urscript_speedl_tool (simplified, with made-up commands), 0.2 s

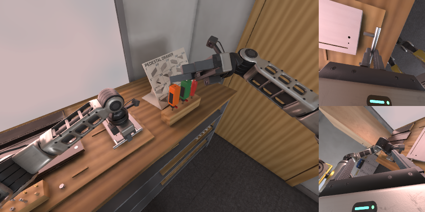R 54 160 312, -96 8 -25, -15 64 76, 110. L -131 438 300, 7 100 6, 65 0 -76, 11. Base. Camera 540, 0 66 75, 100 0 0

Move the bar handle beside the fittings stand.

right: speedl(in_tool([0.000, 0.000, 0.000, 0.00, 0.00, 0.00]), a=5)
right: rq_move(0)
left: speedl(in_tool([0.027, -0.002, -0.160, 0.03, 0.67, 0.04]), a=5)
left: rq_move(255)
set_base([0.000, 0.000, 0.00])
